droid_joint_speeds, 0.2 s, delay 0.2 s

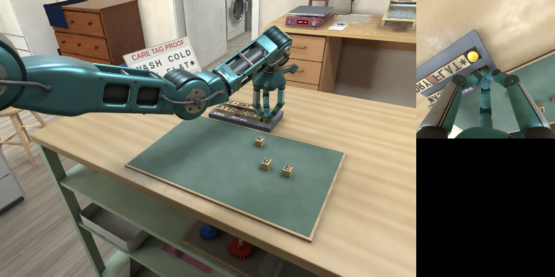R joints 24 60 48 31 -82 129, 665 -195 50, 1 0 -100, -87 -50 -1, 0, tips 0 -6 153, 6 4 153, -7 4 153. Torso joints 596. Base. Camera -90 -481 494, 69 47 -55, 52 -85 -6

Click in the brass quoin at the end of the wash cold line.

[-0.01, -0.01, 0.30, -0.05, -0.22, 0.17, 0.98, 0.000, 0.000, 0.000, 0.000, 0.000, 0.000, 0.000, 0.000, 0.000, 0.000, 0.000, 0.000, 0.00]
